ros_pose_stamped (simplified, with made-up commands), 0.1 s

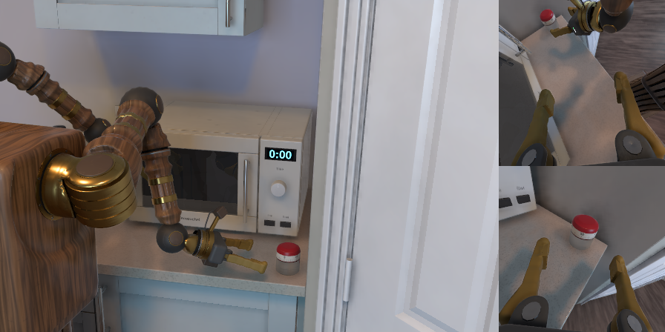R 418 -408 53, 50 -80 -34, -85 -53 0, 100. L 456 -106 154, -17 -70 -70, -97 25 -1, 100. Camera -713 -707 682, 91 25 -32, 28 -96 2
right_pose: {position: {x: 0.4180, y: -0.4085, z: 0.0525}, orientation: {x: 0.716, y: -0.398, z: 0.502, w: 0.277}}
right_gripper: {position: 0.1000}
left_pose: {position: {x: 0.4558, y: -0.1063, z: 0.1543}, orientation: {x: 0.564, y: -0.728, z: 0.242, w: 0.304}}
left_gripper: {position: 0.0997}

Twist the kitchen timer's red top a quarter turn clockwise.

finished: true
